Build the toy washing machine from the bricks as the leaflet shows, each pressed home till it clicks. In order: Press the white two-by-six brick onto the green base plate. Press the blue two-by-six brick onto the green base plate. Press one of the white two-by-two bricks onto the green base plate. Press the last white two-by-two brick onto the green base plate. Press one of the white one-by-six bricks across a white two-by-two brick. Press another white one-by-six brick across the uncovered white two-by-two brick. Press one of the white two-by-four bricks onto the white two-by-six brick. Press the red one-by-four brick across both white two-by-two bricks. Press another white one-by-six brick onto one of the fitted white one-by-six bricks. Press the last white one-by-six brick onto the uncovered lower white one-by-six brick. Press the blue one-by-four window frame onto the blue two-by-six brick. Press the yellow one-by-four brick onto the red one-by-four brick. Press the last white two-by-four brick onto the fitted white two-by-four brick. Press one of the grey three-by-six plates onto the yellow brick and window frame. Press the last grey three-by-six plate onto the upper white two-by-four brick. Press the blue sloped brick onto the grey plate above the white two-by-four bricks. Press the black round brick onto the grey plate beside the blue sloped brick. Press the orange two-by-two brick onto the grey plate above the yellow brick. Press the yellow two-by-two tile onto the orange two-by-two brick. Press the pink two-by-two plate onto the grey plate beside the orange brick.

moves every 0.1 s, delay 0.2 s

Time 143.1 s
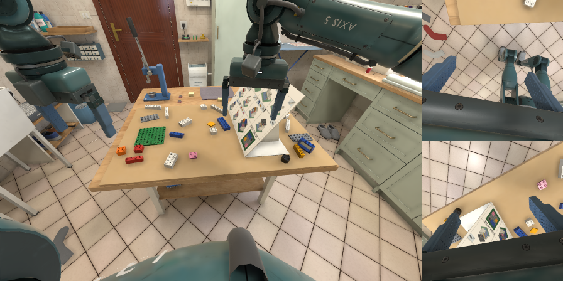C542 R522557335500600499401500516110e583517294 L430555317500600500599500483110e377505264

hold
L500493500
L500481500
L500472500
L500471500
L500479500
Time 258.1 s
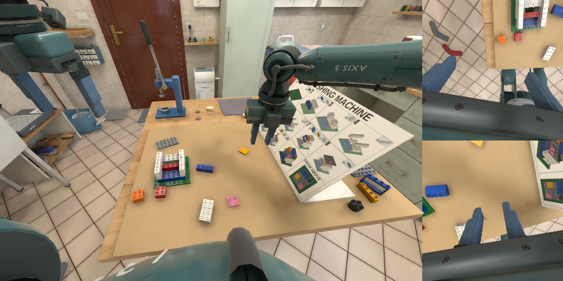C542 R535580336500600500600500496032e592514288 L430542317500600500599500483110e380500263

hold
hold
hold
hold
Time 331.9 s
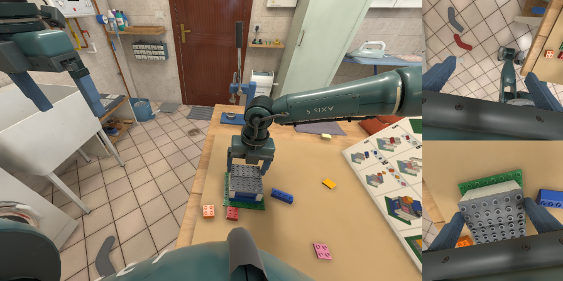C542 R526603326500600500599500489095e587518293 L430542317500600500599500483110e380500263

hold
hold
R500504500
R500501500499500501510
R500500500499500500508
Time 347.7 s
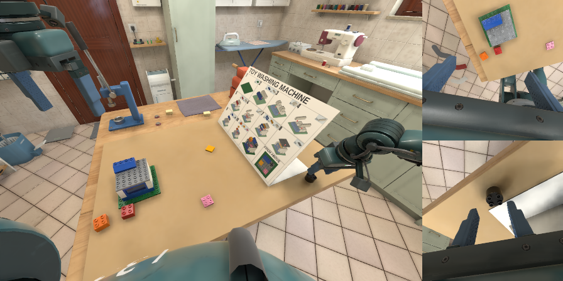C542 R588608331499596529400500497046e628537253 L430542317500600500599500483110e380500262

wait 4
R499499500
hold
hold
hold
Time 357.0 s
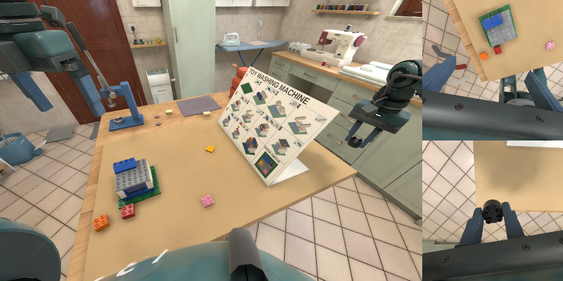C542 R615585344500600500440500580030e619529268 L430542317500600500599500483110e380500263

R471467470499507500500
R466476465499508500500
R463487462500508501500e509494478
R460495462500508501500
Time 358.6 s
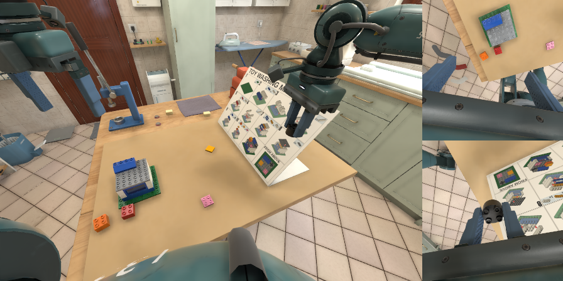C542 R548563330500600499482501598030e603512279 L430542317500600500599500483110e380500263

R467522537501508500500
R471530532501507500500
R481533522501506500500
R491530512501505501500
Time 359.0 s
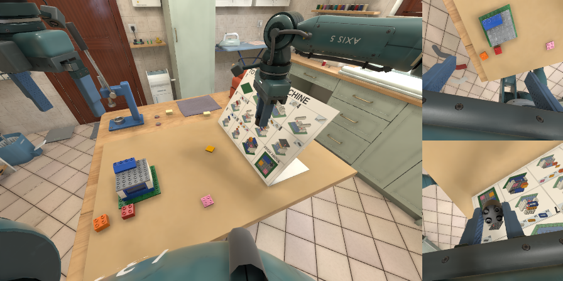C542 R533569347500600499494501600030e585515292 L430542317500600500599500483110e380500263

R498519505
hold
hold
hold
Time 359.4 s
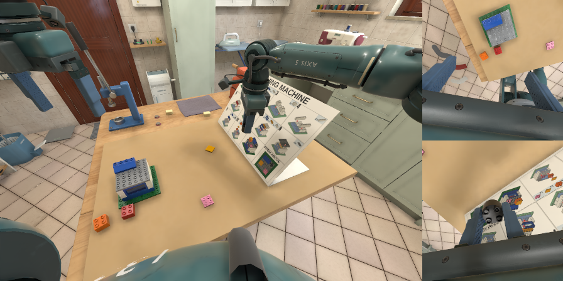C542 R527580353500600500501500600030e578521297 L430542317500600500599500483110e380500262

B500501503
B498503513
B495506528
B493509542
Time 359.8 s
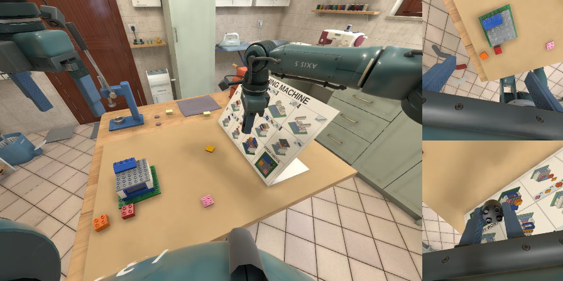C542 R527580353499600500501500600030e578522297 L430542317500600500599500483110e380500263

R499499499500500499500 B491512554
R500500500 B489514564
B488516571
B487516575
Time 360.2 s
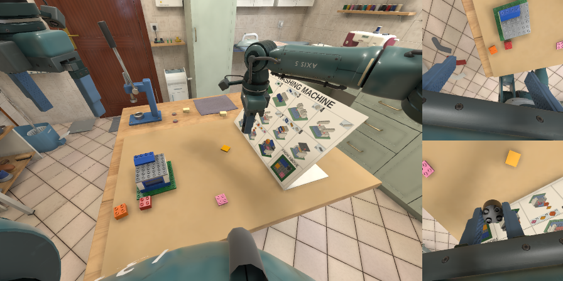C542 R527580353500600500501500600030e578521297 L430542317500600500599500483110e380500262

B487516576
B488516573
B489515568
B490513560
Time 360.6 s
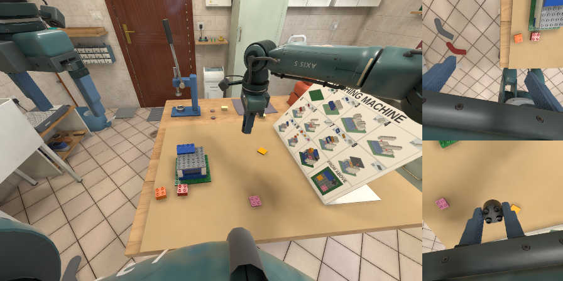C542 R527580353500600500501500600030e578521297 L430542317500600500599500483110e380500262

B492510549
B494507536
B496505522
hold
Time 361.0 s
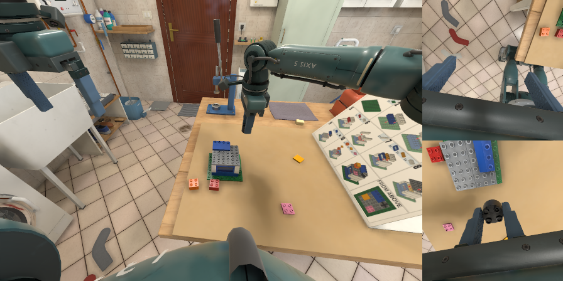C542 R527580353500600500501500600030e578521297 L430542317500600500599500483110e380500263

hold
hold
hold
hold
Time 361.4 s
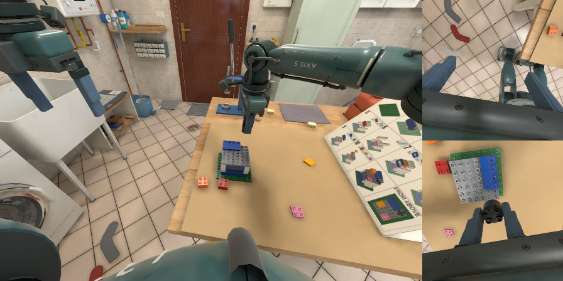C542 R527580353500600500501500600030e578521297 L430542317500600500599500483110e380500263

R499512500500503500500
R499525500500506500500
R499532500500507500500
R499529500500506499500
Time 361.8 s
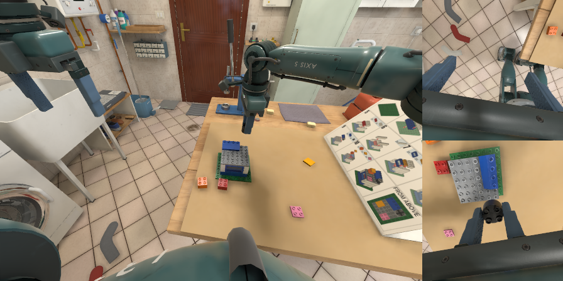C542 R527582353500600500502500600030e578522297 L430542317500600500599500483110e380500263

R499518500500504499500
hold
hold
hold
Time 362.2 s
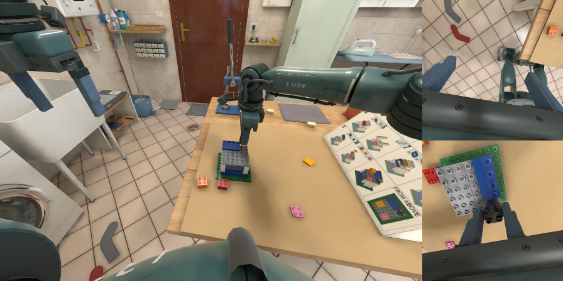C542 R527593353501600500511500599030e578527298 L430542317500600500599500483110e380500262

hold
hold
R502500500
hold
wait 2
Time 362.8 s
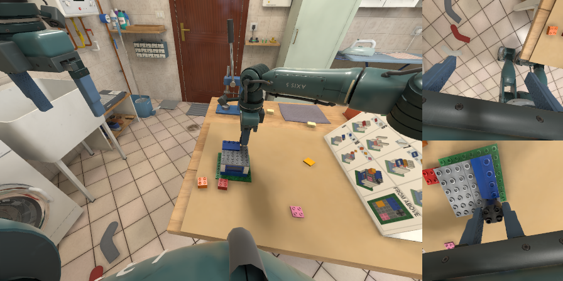C542 R527593353501600500511500599030e578527298 L430542317500600500599500483110e380500263

R502501499
R503502499
R503504499
R501505499
R500505500
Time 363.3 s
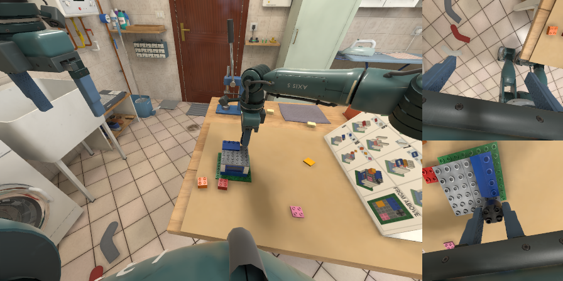C542 R528594353501600500511500599030e579527298 L430542317500600500599500483110e380500263

R500504500
R500504500
R500504500
hold
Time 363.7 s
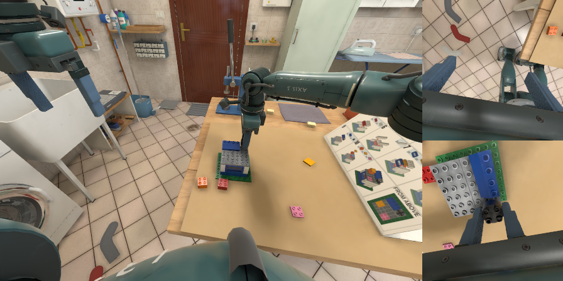C542 R528596352501600500511500599030e579528298 L430542317500600500599500483110e380500263

hold
hold
R499504500500500501500
R499508500
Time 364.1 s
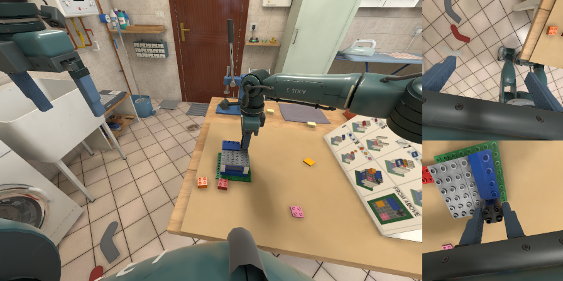C542 R528597352501600500511500599030e579529298 L430542317500600500599500483110e380500263

R500508500
R500505500
R500503500
R500503500
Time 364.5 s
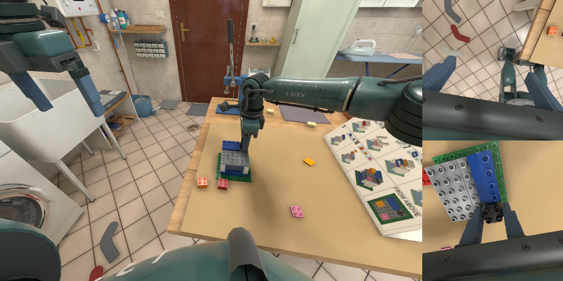C542 R528599352500600500511500599030e579530298 L430542317500600500599500483110e380500262

R500505500
R500507500
R500511500
R500515500
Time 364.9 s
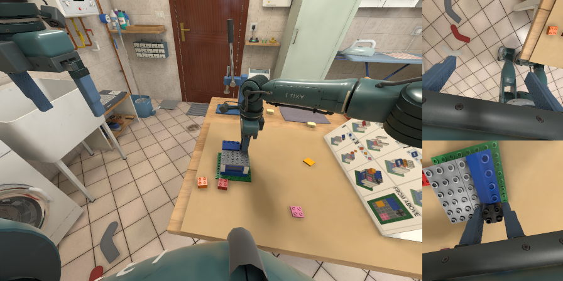C542 R528600353500600500511500599030e579531299 L430542317500600500599500483110e380500263

R500513500
hold
hold
R500506500
R500501500499500500510
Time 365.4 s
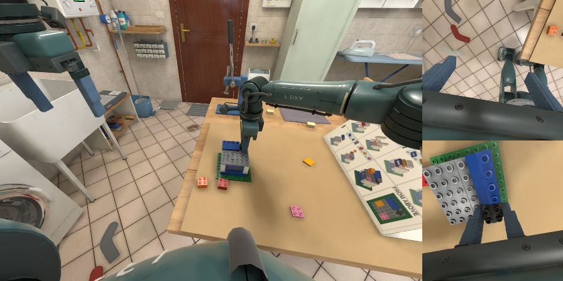C541 R528601353500600500511500599030e579532299 L430542317500600500599500483110e380500263

R500499500499500500508
hold
hold
R500497500
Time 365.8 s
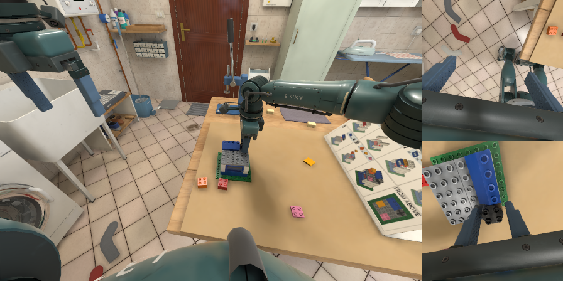C542 R528601352500600499511501599038e579531298 L430542317500600500599500483110e380500262

R500488500
R497479498500500500509
R485476489500498500500
R472478480500496500500
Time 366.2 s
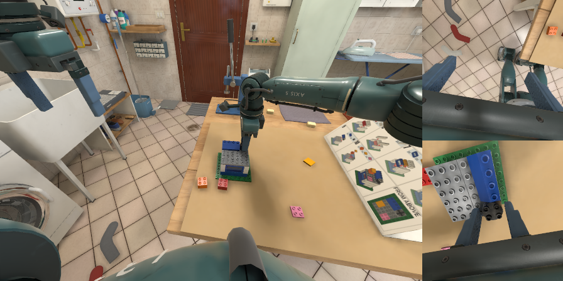C542 R528597352500600500511500599039e579530298 L430542317500600500599500483110e380500262

R463485474500496500500
R459493473500496500500e483489502
R458499472500495500500
R459502471500495500500
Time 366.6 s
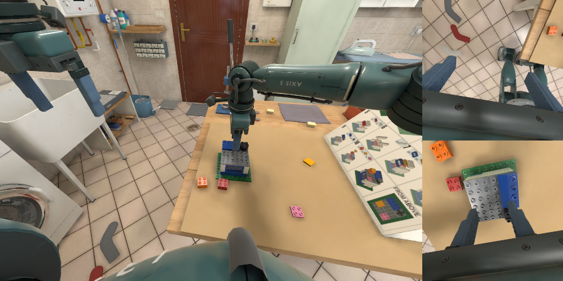C542 R516590344500600500506500600047e576525298 L430542317500600500599500483110e380500263

R460510472500496501500
R462518474500496501500
R469529479500495501500
R477536485500495500500
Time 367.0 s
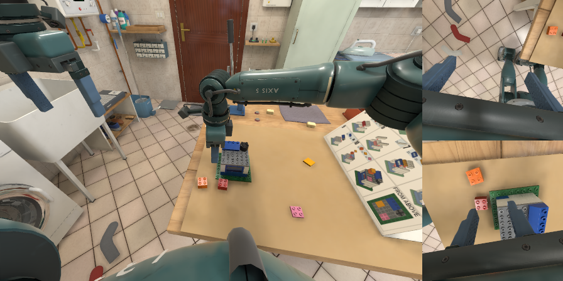C542 R499592332500600500500500600047e567523300 L430542317500600500599500483110e380500263

R487536491499497500500
R494529496500498501500
R498517499
R500506499500499500500
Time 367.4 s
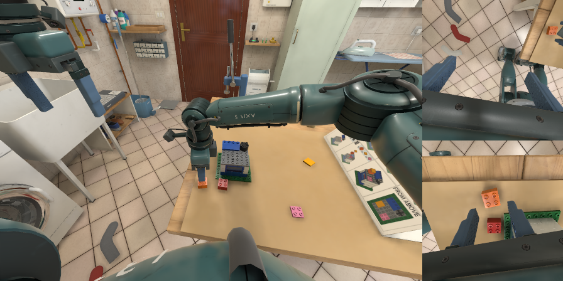C542 R490606326500600500494500600047e559530302 L430542317500600500599500483110e380500263

R500500500
hold
R500500500
R501505499
R502510498
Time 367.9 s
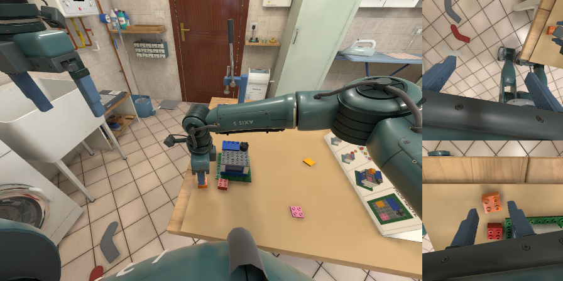C542 R490609326500600500493500600047e559532302 L430542317500600500599500483110e380500263

R502515499
R501516500
R500515500
R500512500
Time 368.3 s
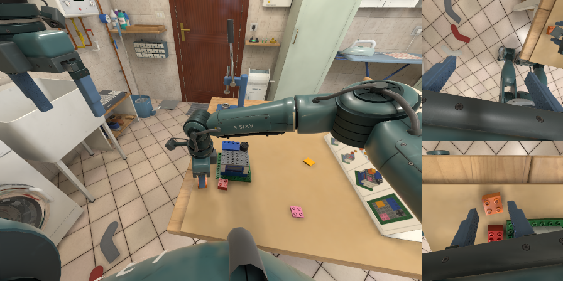C542 R491613325500600500493500600047e559534302 L430542317500600500599500483110e380500263

R500508500
R500505500
hold
hold
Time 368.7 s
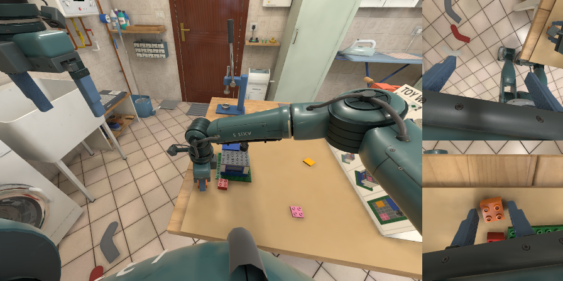C542 R491618325500600500493500600047e558537302 L430542317500600500599500483110e380500263

R500500500500500500460
R500500500500500500460
R500500500500500500460
R500500500500500500462
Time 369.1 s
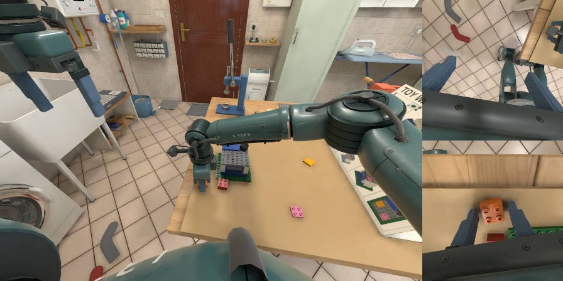C542 R491618325500600500493500600047e558538303 L430542317500600500599500483110e380500263

hold
hold
R500498500
R500486500500501500500
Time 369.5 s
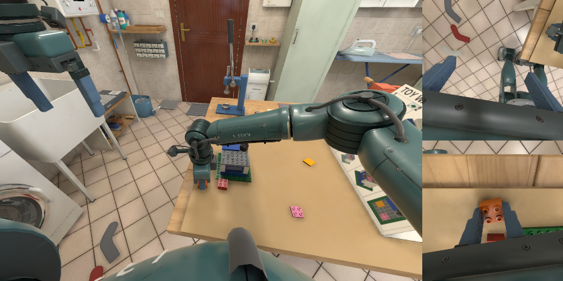C542 R491619325500600500493500600031e558538303 L430542317500600500599500483110e380500263

R501471501500502500500
R503457502500504500500e505473497
R506449504500505500500
R513447510500506500500
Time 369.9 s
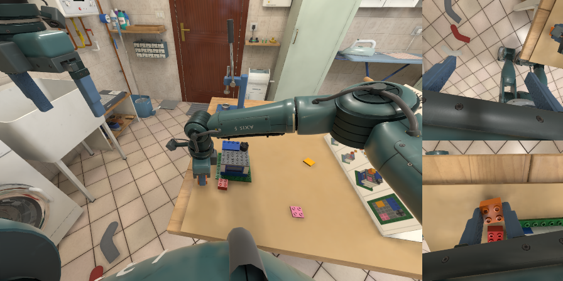C542 R491610326500600500495500600031e559534302 L430542317500600500599500483110e380500263

R521452516499506500500
R531469524499506500500
R537488529500506499500
R535505528500505499500
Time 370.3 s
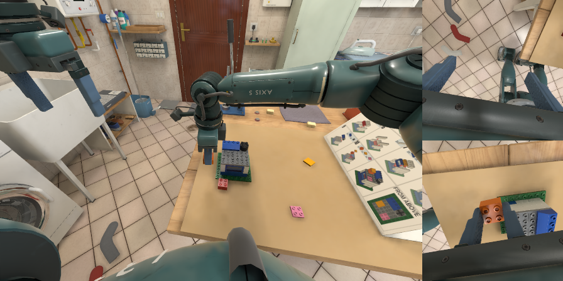C542 R498589331499600500503500600031e565523300 L430542317500600500599500483110e380500263

R527516522500504500500
R515520513500503500500
R506519505
R501512501
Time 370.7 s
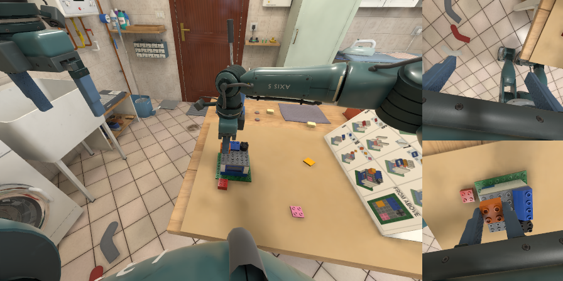C542 R511592341500600499510501599031e572524299 L430542317500600500599500483110e380500262

hold
hold
hold
R499505500
R499510501
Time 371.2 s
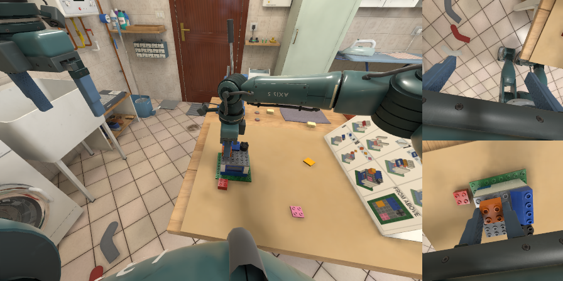C542 R511596342500600500511500599031e572527300 L430542317500600500599500483110e380500263

R499510501
R500505500
R500503500
R500503500
